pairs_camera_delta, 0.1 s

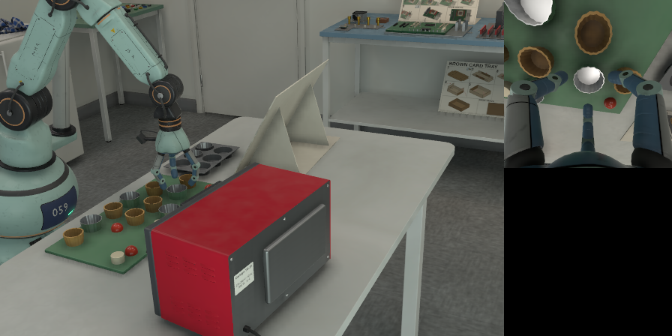R -205 32 1743, 6 92 39, 73 -31 61, 69, tips 0 -42 146, 37 21 146, -37 21 146. Base. Camera 1520, -5 -92 -40

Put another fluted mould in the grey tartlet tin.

position x=+0 y=+12 z=+6 grip=+1 thumb thumb_x=+0 thumb_y=+0 thumb_z=+0 index index_x=+0 index_y=+0 index_z=+0 middle middle_x=+0 middle_y=+0 middle_z=+0 | base forward=+0 left=+0 turn_left=+0.0
